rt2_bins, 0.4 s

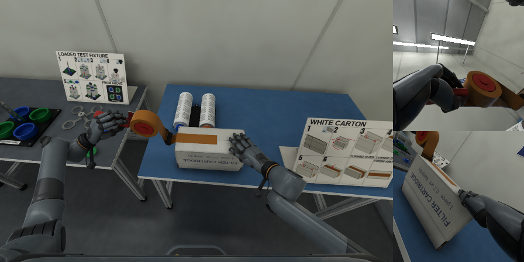R 461 -187 897, 36 15 -92, 84 38 39, 28, tips 58 103 74, 33 142 96, 6 153 101, -22 144 97. L 553 287 1023, 55 -82 -16, 4 22 -97, 16, tips 15 -29 123, 25 -61 125, 6 -62 125, -14 -63 121. Base. Head 0 52. Camera 124 1 1517, 62 0 -78, 0 -100 0

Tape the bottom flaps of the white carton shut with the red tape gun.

0 128 128 128 128 128 128 219 128 128 128 128 129 128 128 128 128 128 127 129 128 127 125 127 127 128 253 129 129 128 128 128 128 128 128 128 128 128 128 128 128 128 128 128
